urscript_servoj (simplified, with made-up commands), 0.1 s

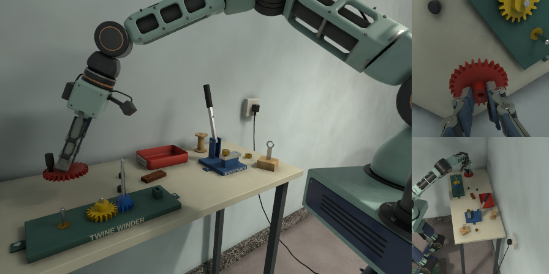R joints -36 52 45 80 -37 40 -3, 299 634 108, 1 41 -91, -100 2 0, 22. Torso joints 318. Camera -256 454 316, 93 -23 -27, -23 -97 5
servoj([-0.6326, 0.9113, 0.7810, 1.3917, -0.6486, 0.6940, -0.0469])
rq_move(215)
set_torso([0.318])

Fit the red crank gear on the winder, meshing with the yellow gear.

servoj([-0.7069, 0.8015, 0.7195, 1.5358, -0.6485, 0.6185, 0.1489])
rq_move(233)
